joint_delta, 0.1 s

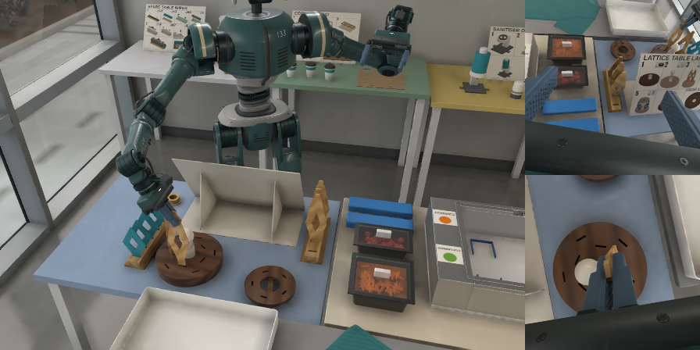R joints 57 42 -34 44 -101 83 -72, 603 -411 213, 25 43 -86, 86 -50 0, 4. L joints 21 63 23 123 -79 82 -8, 410 298 521, 61 -61 -51, -71 -70 0, 110. Torso joints 495. Base. Camera 1662 -443 1055, -80 22 -56, 28 96 -2

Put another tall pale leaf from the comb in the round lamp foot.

R497500500502501498501496 B500500500
